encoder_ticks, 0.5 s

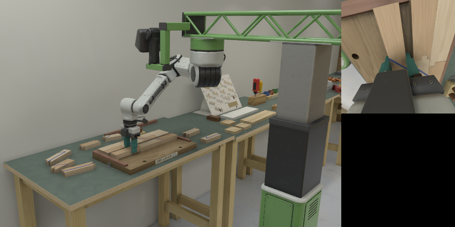R joints 33 92 -127 128 67 -60 9, 701 118 51, 0 0 -100, 100 3 0, 41. Torso joints 501. Base. Camera -568 1139 677, 67 -69 -26, -72 -70 1
2420,3091,603,3507,2806,1361,2152,41,501,0,0,2048

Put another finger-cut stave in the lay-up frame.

2420,3085,598,3504,2799,1362,2153,56,501,0,0,2048
